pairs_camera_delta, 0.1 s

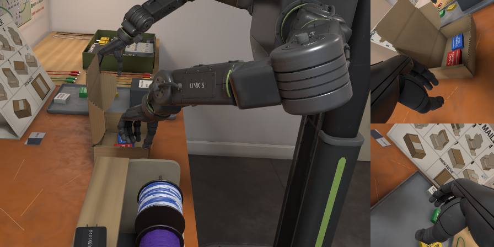R -253 -171 1357, -8 90 42, -99 -1 -16, 52, tips 12 7 105, 18 71 105, 4 72 105, -11 72 102, -23 74 92. L -100 40 924, -14 87 47, 67 44 -60, 20, tips 12 -23 104, 18 -55 105, 3 -56 105, -11 -56 102, -23 -58 91. Base. Camera 563, 9 -90 -42

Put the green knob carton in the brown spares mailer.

R: position x=-63 y=-19 z=+46 rotation rx=+0.0 ry=+0.2 rz=+1.0 grip=+1 thumb thumb_x=+0 thumb_y=+0 thumb_z=+0 index index_x=+0 index_y=+0 index_z=+0 middle middle_x=+0 middle_y=+0 middle_z=+0 ring ring_x=+0 ring_y=+0 ring_z=+0 little little_x=+0 little_y=-1 little_z=+0 | L: position x=+0 y=+0 z=+0 grip=+1 thumb thumb_x=+0 thumb_y=+0 thumb_z=+0 index index_x=+0 index_y=+0 index_z=+0 middle middle_x=+0 middle_y=+0 middle_z=+0 little little_x=+0 little_y=+0 little_z=+0 | base forward=+0 left=+0 turn_left=+0.0
